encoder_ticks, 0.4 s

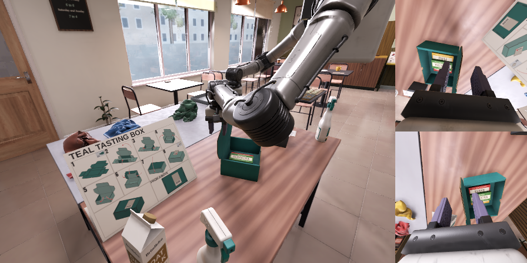R joints 45 39 -78 113 53 -88 -23, 391 -147 277, -2 0 -100, -100 -6 2, 45. L joints 28 46 -58 118 48 -92 -27, 367 215 276, -2 -1 -100, 100 7 -2, 45. Torso joints 721. Base. Camera 165 884 613, 36 -82 -44, -92 -39 -3
2558,2490,1165,3329,2646,1051,1788,45,2362,2570,1388,3392,2596,1001,1742,45,721,0,0,2048

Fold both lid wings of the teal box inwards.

2532,2478,1150,3282,2615,1093,1770,22,2340,2556,1369,3344,2558,1047,1724,22,721,0,0,2048
